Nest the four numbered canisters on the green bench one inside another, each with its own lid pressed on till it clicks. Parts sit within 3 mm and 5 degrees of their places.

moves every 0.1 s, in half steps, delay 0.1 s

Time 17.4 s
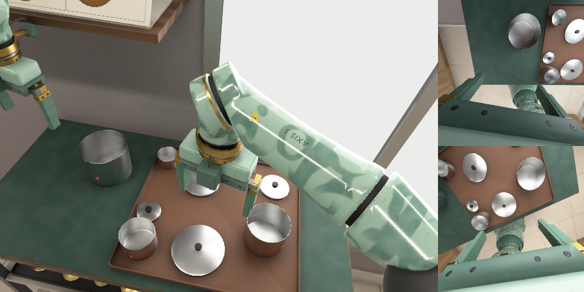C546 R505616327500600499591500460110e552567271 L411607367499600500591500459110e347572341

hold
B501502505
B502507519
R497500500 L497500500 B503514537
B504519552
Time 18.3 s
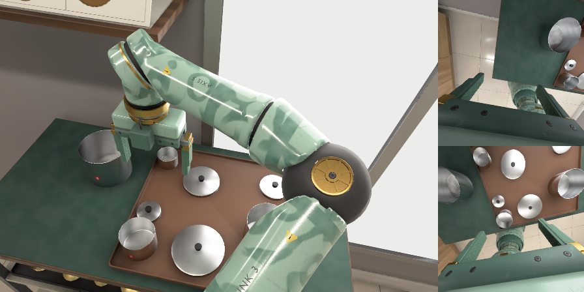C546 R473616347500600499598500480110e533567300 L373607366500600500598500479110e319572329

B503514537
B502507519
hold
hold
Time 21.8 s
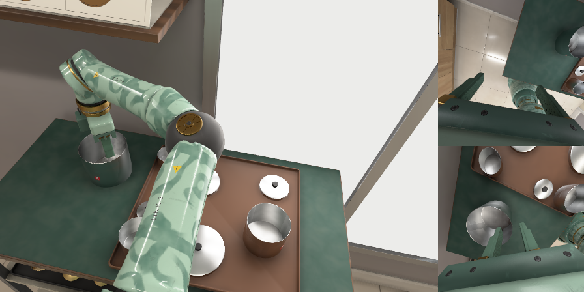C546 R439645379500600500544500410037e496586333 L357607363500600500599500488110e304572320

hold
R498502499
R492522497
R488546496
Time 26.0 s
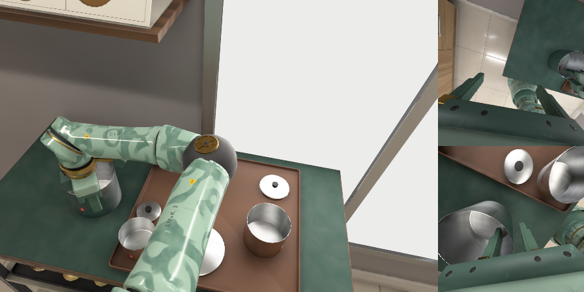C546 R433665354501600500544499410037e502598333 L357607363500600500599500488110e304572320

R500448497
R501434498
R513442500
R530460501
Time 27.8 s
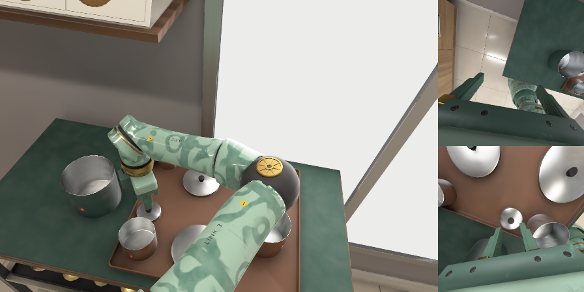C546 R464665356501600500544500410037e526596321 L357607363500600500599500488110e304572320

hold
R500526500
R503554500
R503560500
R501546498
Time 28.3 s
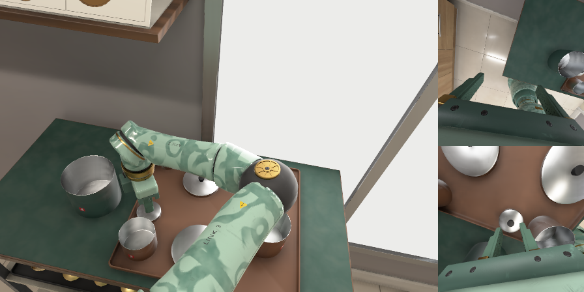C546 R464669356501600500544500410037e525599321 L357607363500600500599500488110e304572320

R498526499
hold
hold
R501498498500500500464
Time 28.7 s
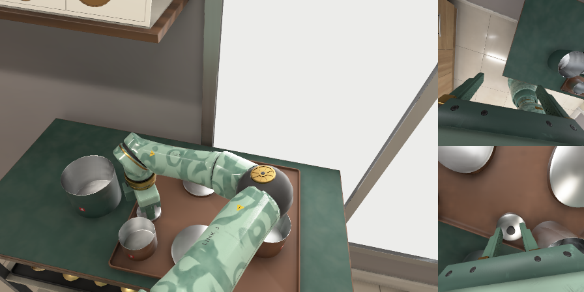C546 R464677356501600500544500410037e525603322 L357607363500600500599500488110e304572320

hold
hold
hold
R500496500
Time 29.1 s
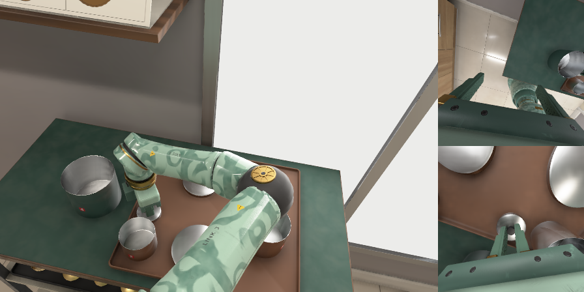C546 R464677356501600500544500410017e525603321 L357607363500600500599500488110e304572320

R500480503
R503460510
R511450534
R519448560
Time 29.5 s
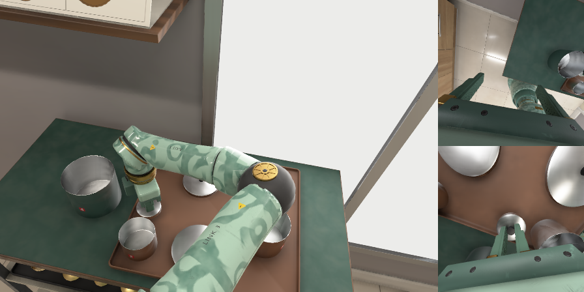C546 R464672358501600500544500410016e525601321 L357607363500600500599500488110e304572320

R524454580
R527460592
R528468596
R529474599
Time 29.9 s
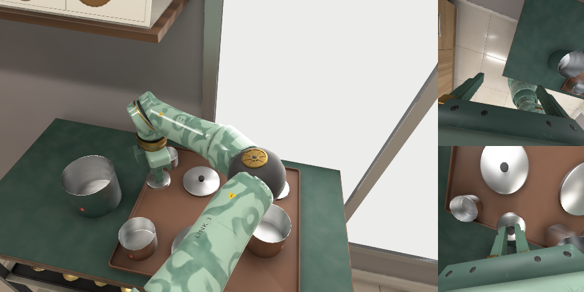C546 R470663376501600499544499410016e521595324 L357607363499600500599501488110e304572320

R528486591503500500500
R525496581
R518510558
R509518530
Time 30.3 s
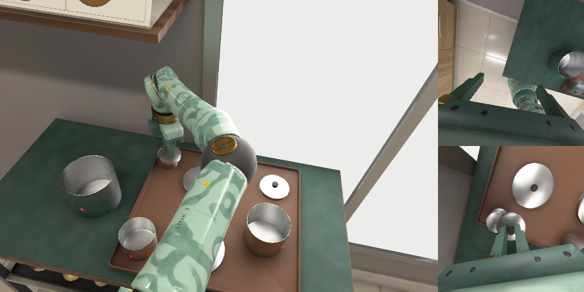C546 R475661395500600499544499410016e510595330 L357607363499600500599501488110e304572320

R504514511
hold
hold
R498500499
hold
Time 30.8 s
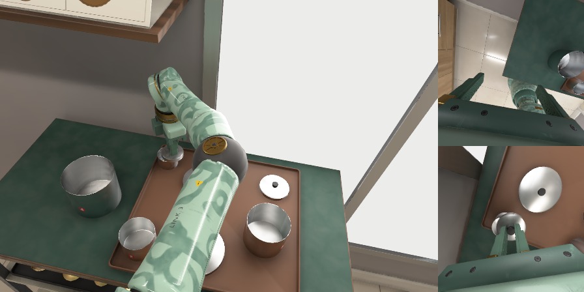C546 R476663397501600500544500410016e506597332 L357607363500600500599500488110e304572320

hold
hold
R486502512
R474506523
R477514520500500500500
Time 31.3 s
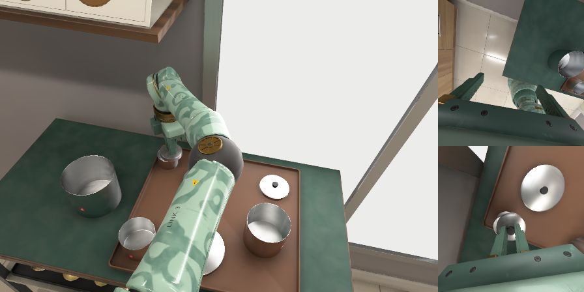C546 R475664398501600500544500410016e504598332 L357607363499600500599500488110e304572320

R487520510
R498520503
R500518500
R500516500
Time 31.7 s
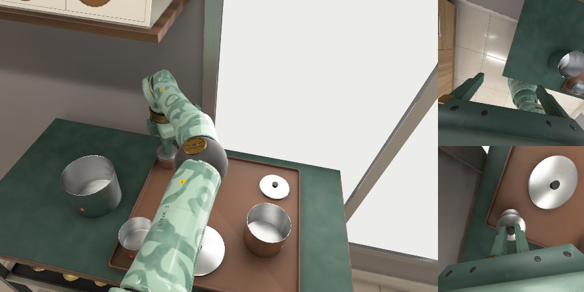C546 R472668401501600500544500410016e498601334 L357607363499600500599500488110e304572320

R500518500
R500516500
R501520498
R501522498
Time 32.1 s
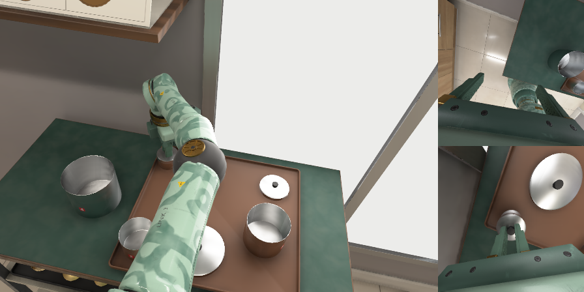C546 R471670401501600501544500410016e498602334 L357607363500600500599500488110e304572320

hold
hold
R500504500
R500492497
R499470494
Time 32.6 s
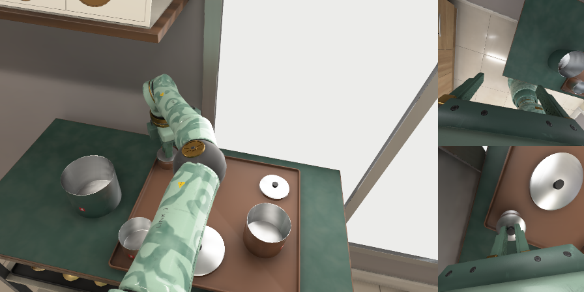C546 R471670401501600500544500410016e498603334 L357607363500600500599500488110e304572320

R498448486
R494440459
R490446431
R488456412
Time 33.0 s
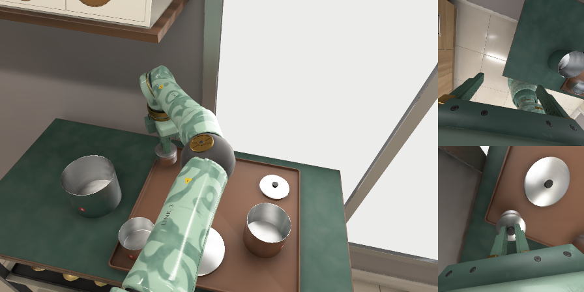C546 R471662398501600501544500410016e503596333 L357607363500600500599500488110e304572320

R487464400e570478463
R485474396
R485480394
R485482394
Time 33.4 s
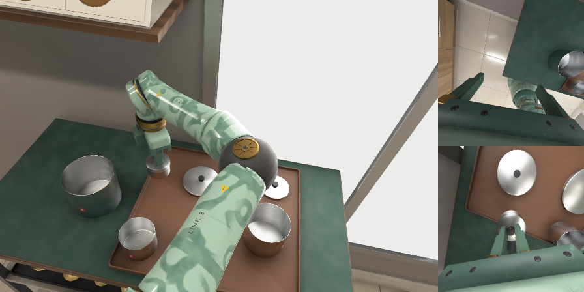C546 R468654378501600501544501410016e518591325 L357607363500600500599500488110e304572320

R484484391
R484486391
R485488394
R485490399
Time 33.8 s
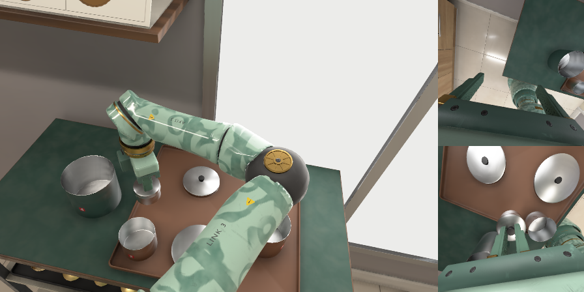C546 R465651358500600501544501410016e527589318 L357607363500600500599500488110e304572320

R487492406
R492500430
R493504454
R496504479
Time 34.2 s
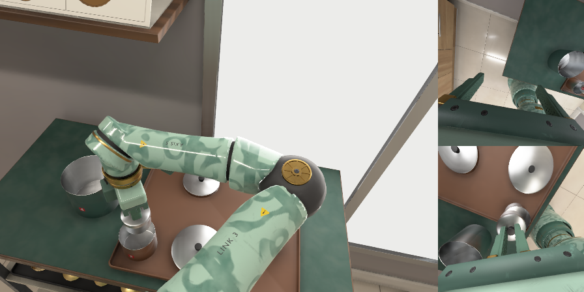C546 R462650337500600501544501410016e532588314 L357607363500600500599500488110e304572320

hold
R500500497
hold
hold
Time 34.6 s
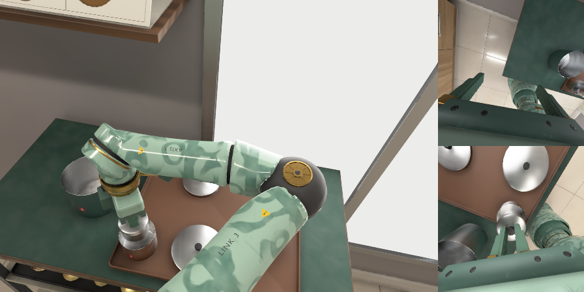C546 R462650334500600500544500410016e532589314 L357607363500600500599500488110e304572320

hold
R501516498
R501536498
R501556498
R500566500
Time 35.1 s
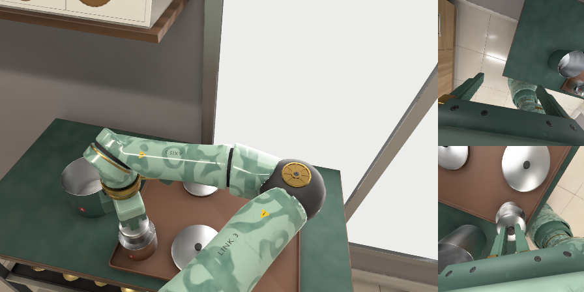C546 R462654334500600500544500410016e532591314 L357607363500600500599500488110e304572320

R500558500
R501540498
R501520498
hold
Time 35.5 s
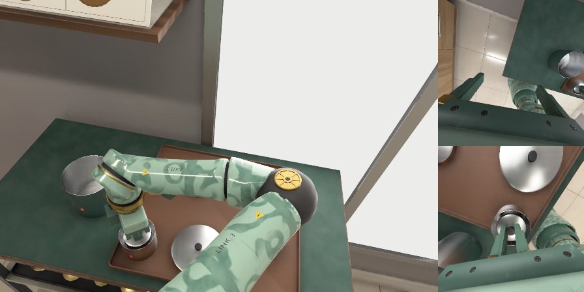C546 R462666334500600500544500410016e532598316 L357607363500600500599500488110e304572320

hold
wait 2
R498504499
R497508500
R499508502
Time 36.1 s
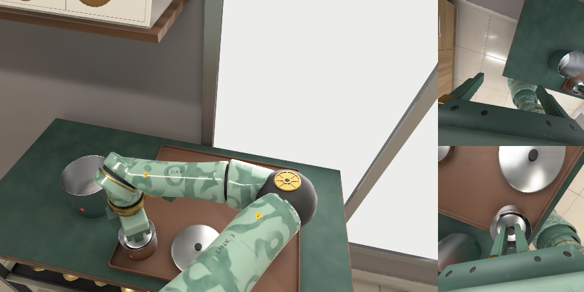C546 R462667334500600500544500410016e532598316 L357607363500600500599500488110e304572320

R500506500501500498520
hold
R500500497500500500500
hold
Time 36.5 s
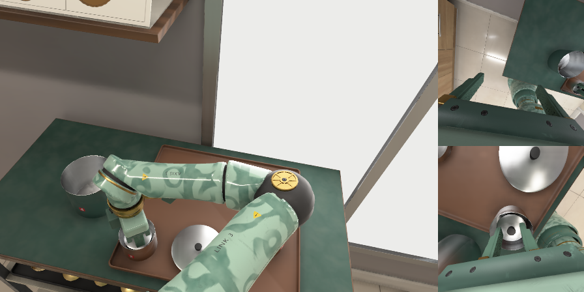C546 R462669334501600500544500410036e531599316 L357607363500600500599500488110e304572320

R500496500
R500474500
R501454498
R509454502
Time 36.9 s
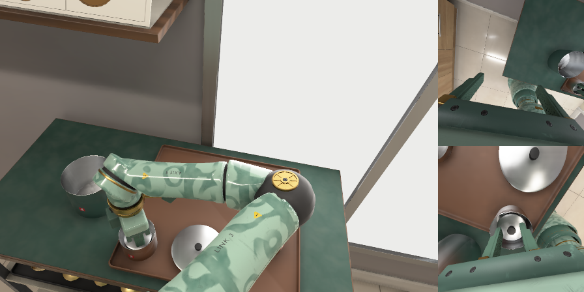C546 R462667334500600500544500410036e531598316 L357607363500600500599500488110e304572320

R521468509
R545478523
R568486533
R585490541499500502500
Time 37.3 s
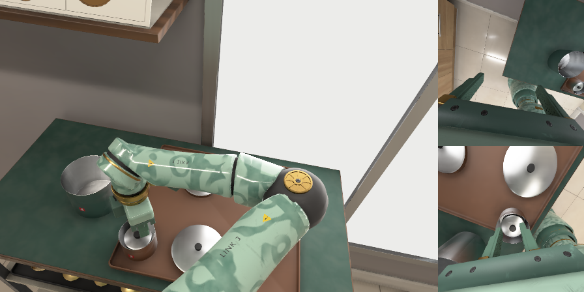C546 R467659337500600500544500410036e535594312 L357607363500600500599500488110e304572320

R591494546
R595498547
R595500547
R594500546501500498500
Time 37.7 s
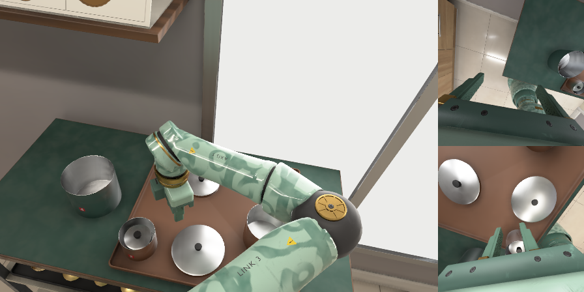C546 R486658347499600499544500410036e543593302 L357607363500600500599500488110e304572320

R594500549
R594500549
R596500550
R594500549
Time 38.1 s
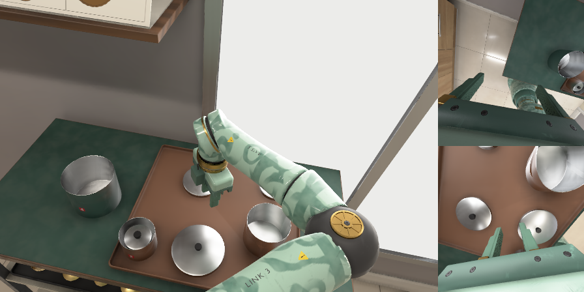C546 R506659357499600499545500410036e546594297 L357607363500600500599500488110e304572320

R597500548
R595500547
R596502550
R593504550
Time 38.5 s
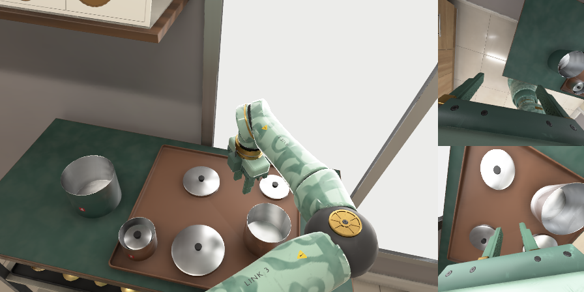C546 R527659367500600499544500410036e546594298 L357607363500600500599500488110e304572320

R590508548
R579514542501500498500
R561520533
R535524520
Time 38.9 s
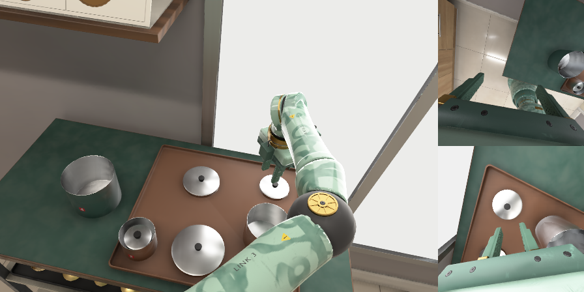C546 R545661377499600499544499410036e541596305 L357607363499600500599500488110e304572320

R514524508
R503516502
hold
hold
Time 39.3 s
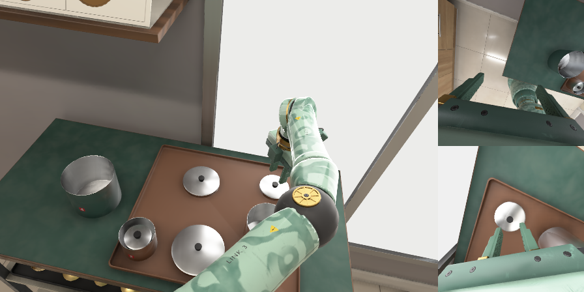C546 R550665380500600499544499410036e538599309 L357607363499600500599500488110e304572320

hold
hold
R502528501
R505554504501500498500
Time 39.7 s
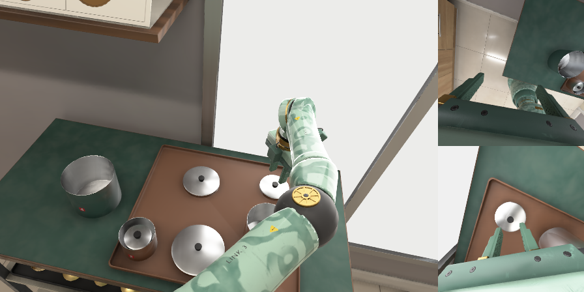C546 R550665380500600500545499410036e538599309 L357607363500600500599500488110e304572320

R505560504
R502546501
R501526498
hold
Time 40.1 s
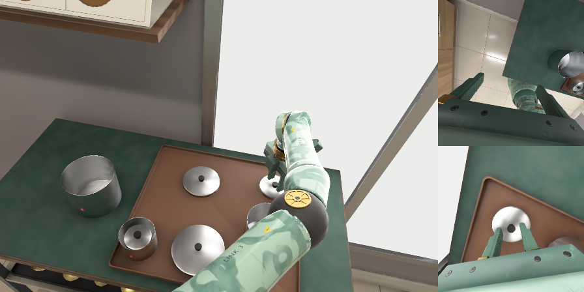C546 R551677380501600500544499410036e537605311 L357607363499600500599500488110e304572320

hold
R500498500500500500464
hold
hold
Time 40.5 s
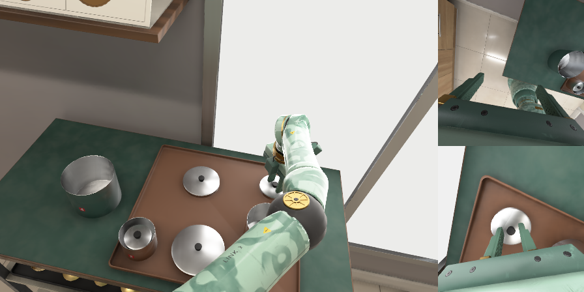C546 R551678380501600500544500410017e536606311 L357607363500600500599500488110e304572320

hold
R498496499
R495480496
R486462492
R462454477
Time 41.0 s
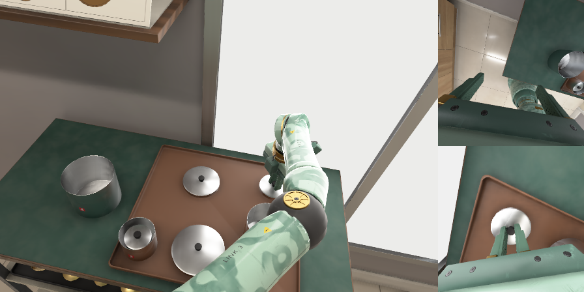C546 R551676380501600500545499410016e537605310 L357607363499600500599500488110e304572320

R434456464
R416464454
R406472448
R400478446
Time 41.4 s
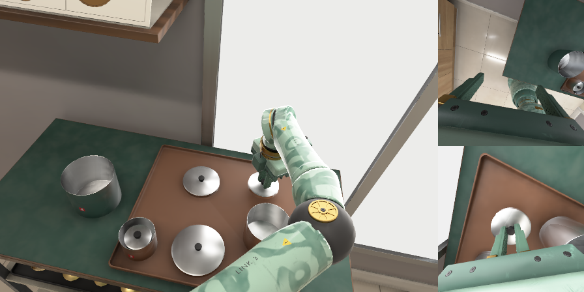C546 R539668374502600501545500410016e543599302 L357607363500600500599500488110e304572320

R397482447
R397484447e505488491
R398484445e501486496
R400484446497500500500
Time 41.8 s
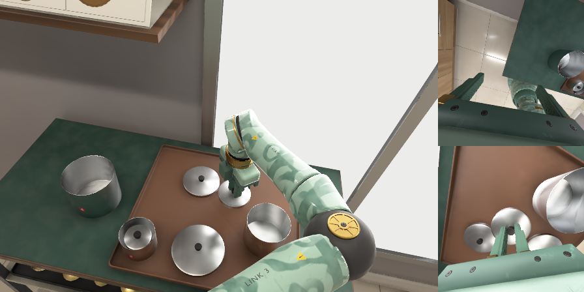C546 R517664363501600501544500410016e546596297 L357607363500600500599500488110e304572320

R398482445
R397484447
R397484447
R397484447
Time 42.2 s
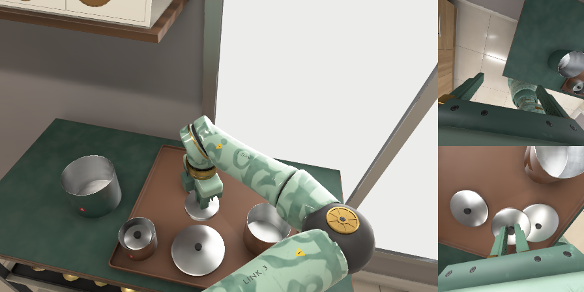C546 R496660352502600500544499410016e545594299 L357607363499600500599500488110e304572320

R398486445
R403490449500500500500
R410494452
R430498463
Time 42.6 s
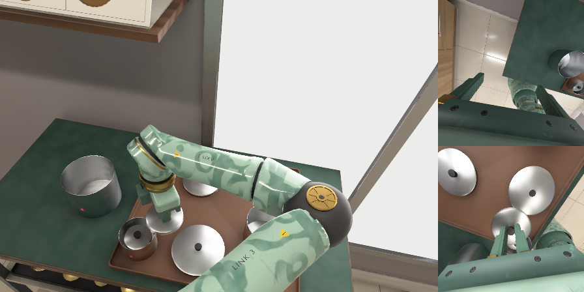C546 R475657341502600500544500410016e539592307 L357607363499600500599501488110e304572320

R455504477
R479506488
R492502497
hold
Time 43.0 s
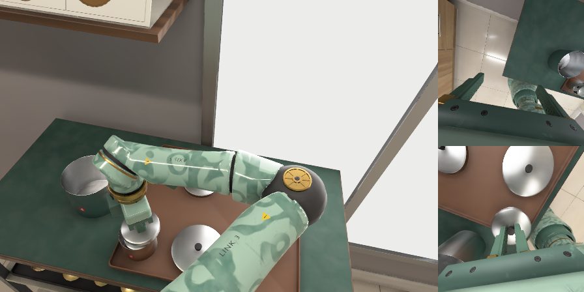C546 R465658335502600500544499410016e533593314 L357607363499600500599500488110e304572320

R498498499
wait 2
R491508495
R483516492
R488522493
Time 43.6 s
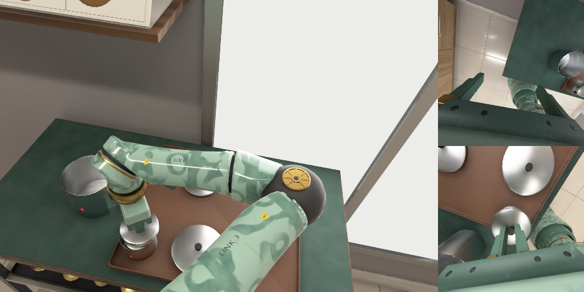C546 R464658335501600500544499410016e532593314 L357607363499600500599500488110e304572320

R495520496
R498520499
R500520500
R501518498
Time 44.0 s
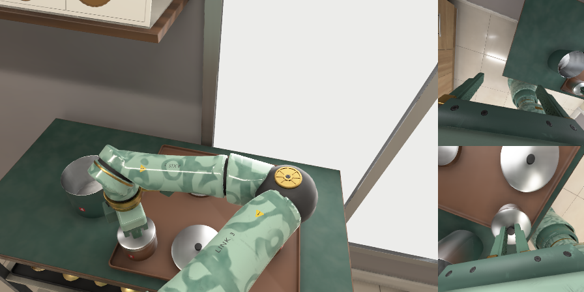C546 R462663334501600500544500410016e531596316 L357607363499600500599500488110e304572320

R501518498
R500518497
hold
hold
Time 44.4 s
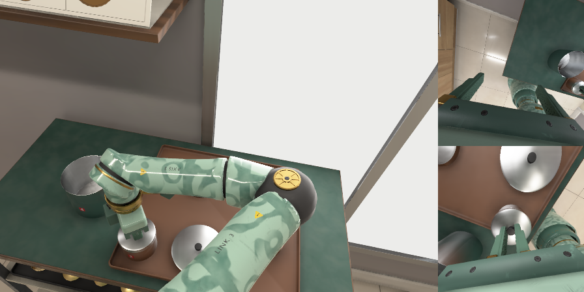C546 R462664334501600501544500410017e531597316 L357607363500600500599500488110e304572320

R500504497
R501492498
R501474498
R506454499
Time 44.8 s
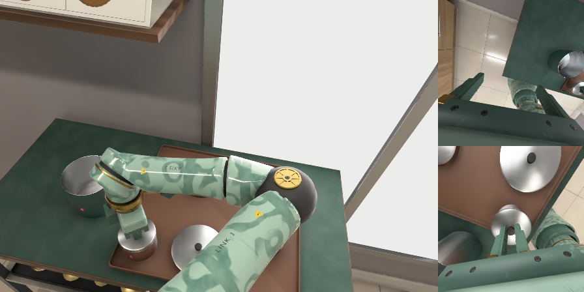C546 R462664334501600500544499410016e531597316 L357607364500600500599500488110e304572320

R524446499
R542448502
R556454503
R563462504500500500500
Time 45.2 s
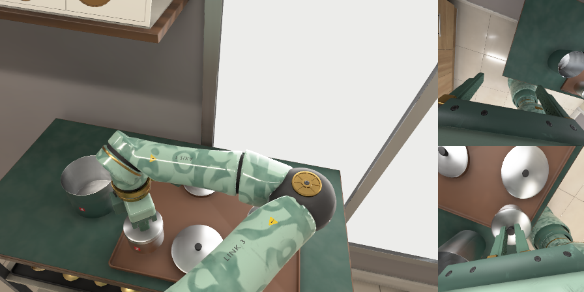C546 R468653335501600500545500410016e535591311 L357607363500600500599500488110e304572320

R567468502
R570472505500500500500
R572476506
R575478505
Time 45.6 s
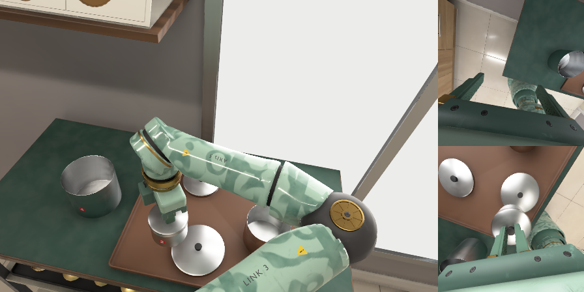C546 R483647336501600500545500411016e544589299 L357607363500600500599500488110e304572320

R573480504
R573480504
R575480505
R575482505
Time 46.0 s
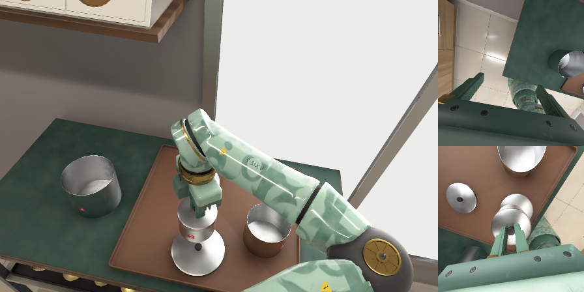C546 R499643337501600500545500411016e550589287 L357607363500600500599500488110e304572320

R575480505
R575480505500500500500
R575482505
R575484505
